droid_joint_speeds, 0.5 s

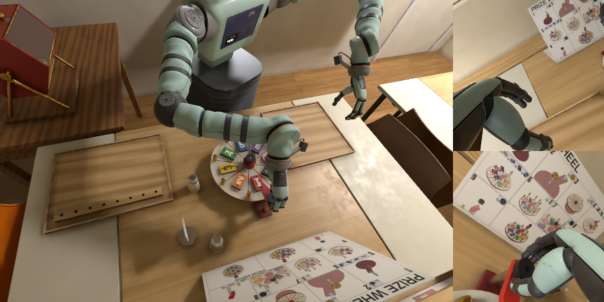R joints 68 62 -47 88 75 -104 109, 638 -353 127, -1 0 -100, 76 -65 0, 32, tips 12 16 104, 18 60 106, 3 61 106. L joints 114 55 -101 97 -107 39 -128, 596 43 192, -9 -28 -96, -94 33 -1, 57, tips 13 -4 104, 18 -74 105, 4 -74 105. Torso joints 164. Base. Camera 684 -635 706, -37 42 -83, 68 73 7

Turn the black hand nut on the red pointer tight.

[-0.28, 0.18, 0.34, -0.23, 0.72, 1.12, -2.93, 0.52, 0.000, 0.004, 0.000, 0.000, 0.001, 0.000, 0.002, 0.002, -0.002, 0.00, 0.00, 0.00, 0.00, 0.00, 0.00, 0.00, 0.28, 0.000, 0.000, 0.000, 0.000, 0.000, 0.000, 0.000, 0.000, 0.000, 0.000, 0.000, 0.000, 0.000]
